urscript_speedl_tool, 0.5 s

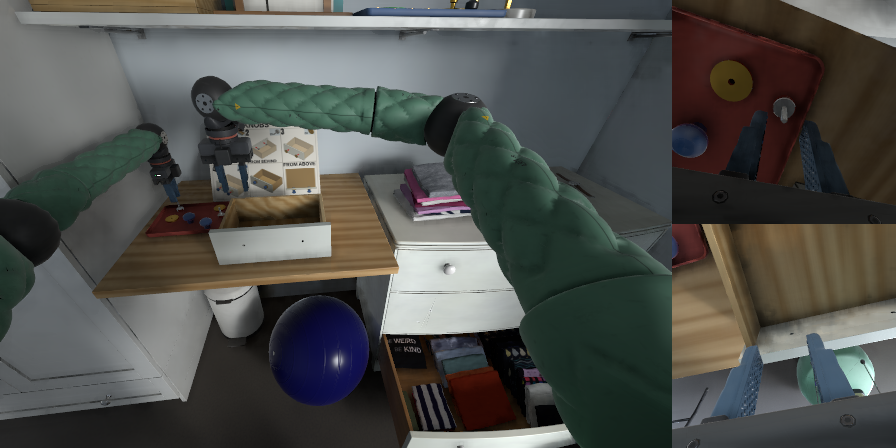R -259 320 614, 0 100 0, 99 0 12, 40. L -574 470 824, 0 100 0, -22 0 97, 30. Base. Camera 534, 0 58 81, 100 0 0

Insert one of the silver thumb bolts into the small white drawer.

speedl(in_tool([0.000, 0.000, 0.000, 0.00, 0.00, 0.00]), a=5) # right
rq_move(163) # right
speedl(in_tool([-0.001, -0.001, 0.055, 0.00, 0.00, 0.00]), a=5) # left
rq_move(186) # left
set_base([0.000, 0.000, 0.000])
